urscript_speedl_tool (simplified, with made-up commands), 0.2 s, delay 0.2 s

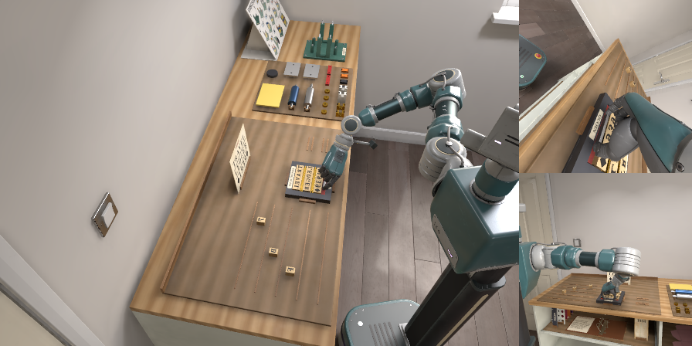R 223 1129 949, -35 93 8, -22 0 -98, 37, tips 12 12 124, 13 84 125, 6 45 64, -10 41 58, -22 41 53. Base. Camera 2030, -2 75 66, 100 2 0

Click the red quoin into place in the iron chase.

speedl(in_tool([-0.011, -0.002, -0.021, 0.00, 0.01, -0.02]), a=5)
rq_move(199)
set_thumb([0.000, 0.000, 0.000])
set_index([0.000, 0.000, 0.000])
set_middle([0.000, 0.000, 0.000])
set_ring([0.000, 0.000, 0.000])
set_little([0.000, 0.000, 0.000])
set_base([0.000, 0.000, 0.01])
